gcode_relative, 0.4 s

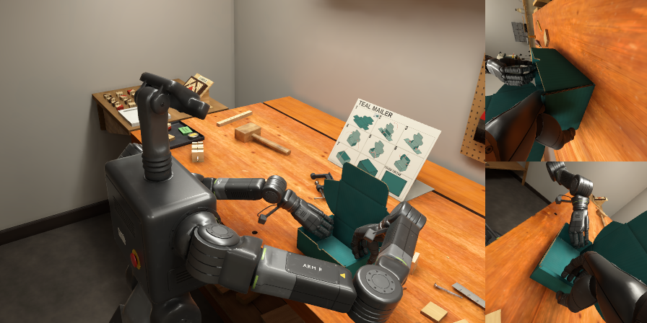R 516 -189 86, 0 0 -100, 5 100 0, 27, tips 15 26 124, 21 67 126, 4 68 125, -13 68 122, -27 70 109. L 550 31 36, 74 6 -67, 2 99 11, 21, tips 15 -30 124, 21 -66 125, 4 -65 125, -12 -64 122, -28 -65 110. Base. Camera -318 -867 934, 47 75 -46, 85 -53 0

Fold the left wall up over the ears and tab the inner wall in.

T1 G91 G1 X-0.4 Y-0.3 Z0.2 A0.0 B0.0 C0.0 S26.5
T2 G91 G1 X0.5 Y-0.7 Z2.4 A0.1 B-0.2 C0.1 S40.1
T2 M100 (thumb) 0.0 2.5 -0.4
T2 M100 (index) 0.1 -6.0 0.2
T2 M100 (middle) -0.1 -2.7 -0.3
T2 M100 (ring) 0.0 -4.2 0.0
T2 M100 (little) -0.5 -2.4 0.0
